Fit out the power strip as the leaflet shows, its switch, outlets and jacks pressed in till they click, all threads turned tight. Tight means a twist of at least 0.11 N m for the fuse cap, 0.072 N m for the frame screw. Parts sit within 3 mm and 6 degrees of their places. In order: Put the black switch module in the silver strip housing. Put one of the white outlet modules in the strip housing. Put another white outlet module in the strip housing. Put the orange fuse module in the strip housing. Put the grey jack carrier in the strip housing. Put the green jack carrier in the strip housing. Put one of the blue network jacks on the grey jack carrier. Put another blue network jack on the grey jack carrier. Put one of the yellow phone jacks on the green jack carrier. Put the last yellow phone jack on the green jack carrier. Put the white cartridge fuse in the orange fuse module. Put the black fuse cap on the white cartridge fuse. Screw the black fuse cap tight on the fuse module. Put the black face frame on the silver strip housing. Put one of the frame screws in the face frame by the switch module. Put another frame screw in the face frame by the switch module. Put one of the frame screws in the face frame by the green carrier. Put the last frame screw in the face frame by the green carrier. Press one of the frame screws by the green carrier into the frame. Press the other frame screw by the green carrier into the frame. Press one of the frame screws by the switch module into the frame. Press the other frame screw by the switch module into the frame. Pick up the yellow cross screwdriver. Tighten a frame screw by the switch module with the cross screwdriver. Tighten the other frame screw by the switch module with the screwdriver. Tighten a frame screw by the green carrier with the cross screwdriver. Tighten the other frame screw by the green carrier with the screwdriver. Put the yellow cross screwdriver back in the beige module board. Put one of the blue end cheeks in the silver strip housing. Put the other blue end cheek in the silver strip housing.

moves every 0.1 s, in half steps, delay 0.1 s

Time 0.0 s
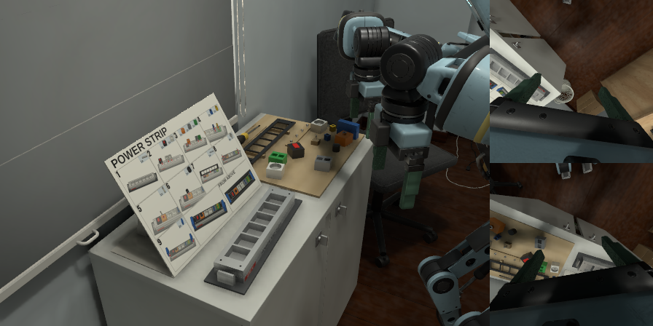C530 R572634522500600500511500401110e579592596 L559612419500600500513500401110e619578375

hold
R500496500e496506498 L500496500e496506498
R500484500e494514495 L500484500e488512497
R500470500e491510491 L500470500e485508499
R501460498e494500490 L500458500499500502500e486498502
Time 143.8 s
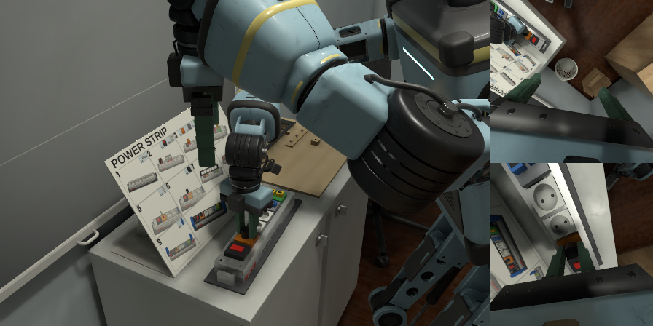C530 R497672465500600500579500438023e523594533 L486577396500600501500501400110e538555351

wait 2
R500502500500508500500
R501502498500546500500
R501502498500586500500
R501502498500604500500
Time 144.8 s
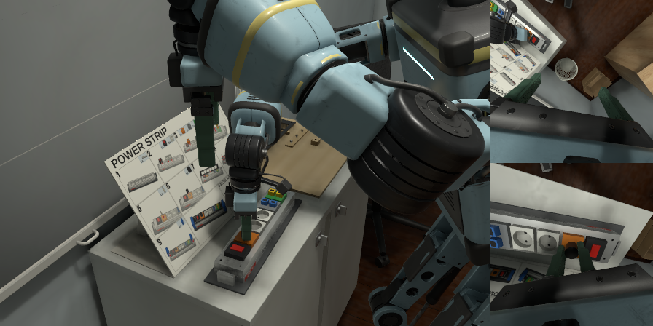C530 R497672464500600500484500401023e524597533 L486577396500600501500501400110e538555351

R498502499500608500500
R498502499498610499500
R498502499498610499500
R498502499500610500500
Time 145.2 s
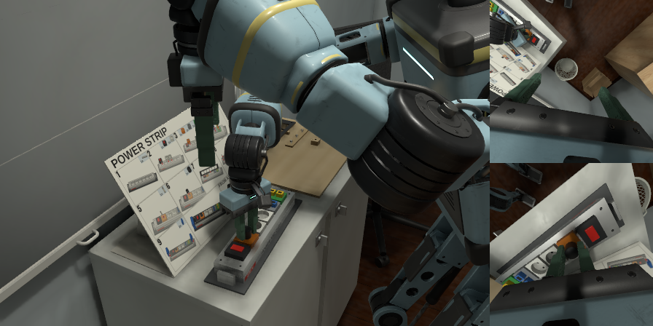C530 R497672464500600500417500444023e524600533 L486577396500600501500501400110e538555351

R497502501500610500500
R497502501498608499500
R499502502500608500500
R499502502500608500500e504510502
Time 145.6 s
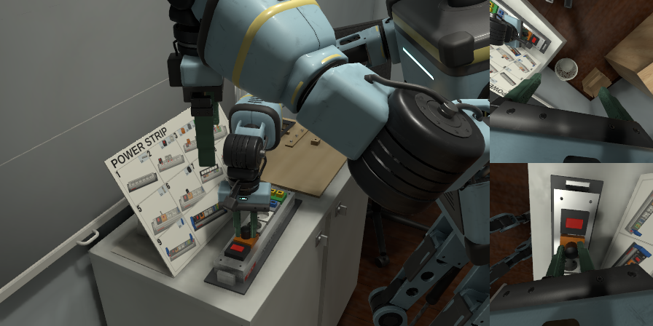C530 R496672464500600500403500523023e526603533 L486577396500600501500501400110e538555351

R499502502500608500500
R499502502500608500500
R499502502500610500500
R501502503500610500500
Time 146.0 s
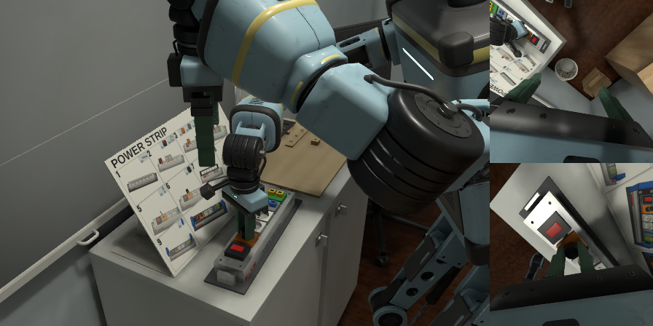C530 R496672464500600500451500587023e527606533 L486577396500600501500501400110e538555351

R501502503500608500500
R501502503500610500500
R501502503500610500500
R502502501500608500500
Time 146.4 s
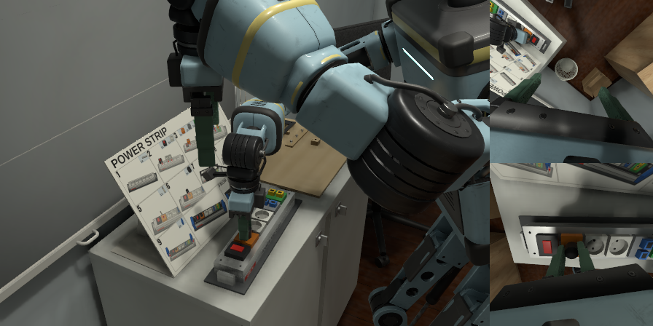C530 R496672465500600500532500595023e529611533 L486577396500600501500501400110e538555351

R502502501500606500500
R502502501500608500500
R502502501498608499500
R503502499498608499500
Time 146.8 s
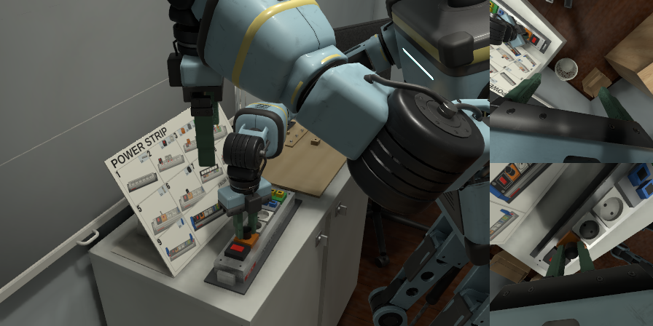C530 R496672465500600500591500542023e531616533 L486577396500600501500501400110e538555351

R503502499500602500500
R503502499500562500500
R502502501500522500500
hold
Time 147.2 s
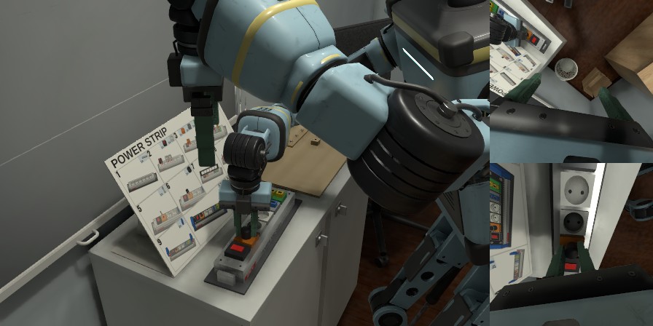C530 R497672465500600500599500484023e534620532 L486577396500600501500501400110e538555351

hold
hold
R500500500500500500510
hold
hold
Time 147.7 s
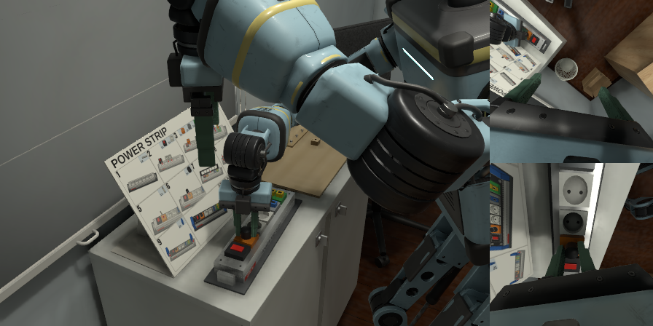C530 R497672465500600500599500483032e534621532 L486577396500600501500501400110e538555351

hold
R501498498500492500500
R500500500500456500500
R500500500500416500500
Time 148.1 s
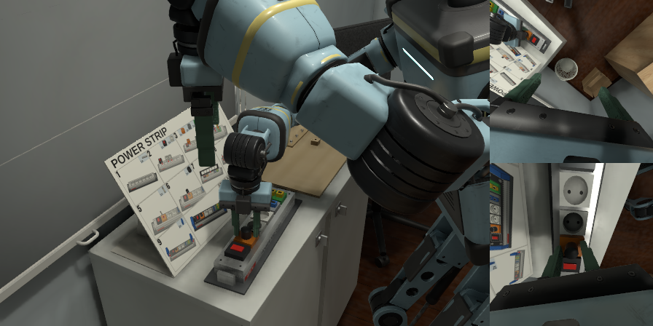C530 R497672465500600500599500486033e534620532 L486577396500600501500501400110e538555351

R497500501500398500500
R497500501500396500500
R498500499500398500500
R498500499502398501500
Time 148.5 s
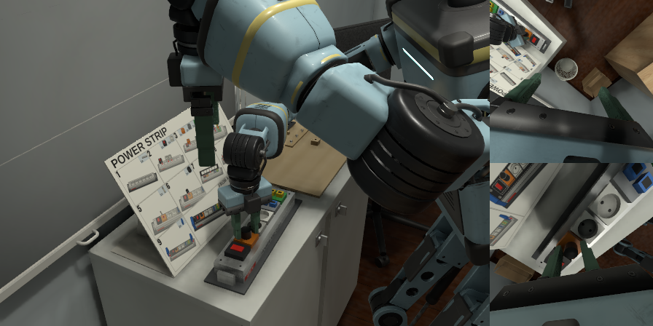C530 R496672465500600500585500553033e531616533 L486577396500600501500501400110e538555351

R498500499500398500500
R498500499500398500500
R499500497500396500500
R501500498500396500500
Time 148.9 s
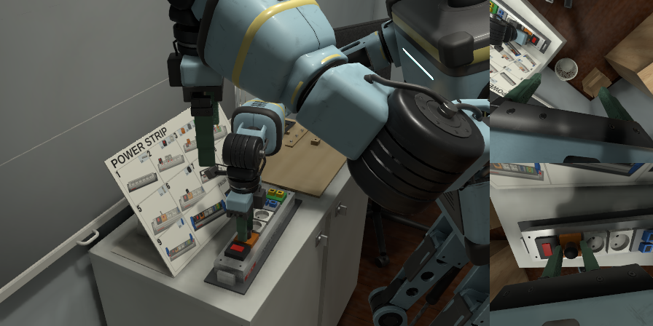C530 R496672465500600500523500597033e529611533 L486577396500600501500501400110e538555351

R501500498500398500500
R500500500500396500500
R499500497500396500500
R501500498500398500500
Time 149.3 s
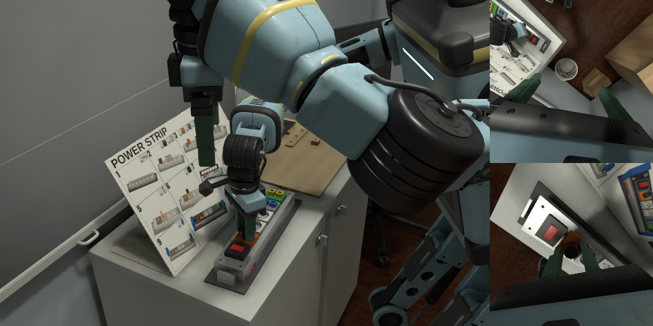C530 R496672464500600500447500585033e527607533 L486577396500600501500501400110e538555351

R501500498500396500500
R502500501500406500500
R501500498500440500500
hold
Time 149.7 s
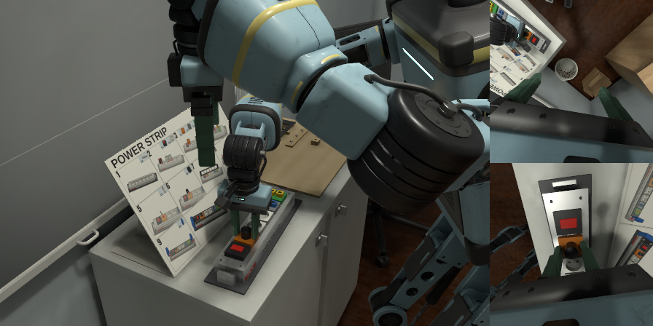C530 R496672464500600500403500525033e526603533 L486577396500600501500501400110e538555351

R500500500
R500500500500500500466
hold
R500500500
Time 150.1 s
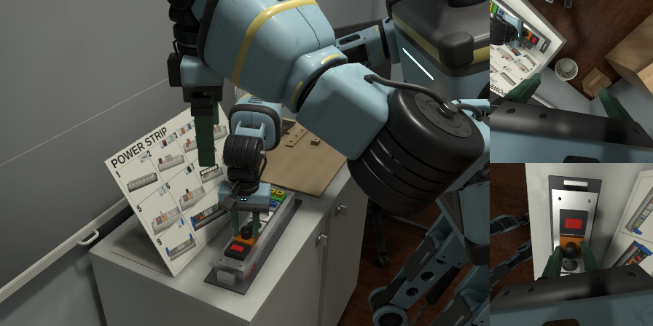C530 R496672464500600500401500516028e525603533 L486577396500600501500501400110e538555351

hold
hold
hold
R500502500500508500500
R499502502500544500500
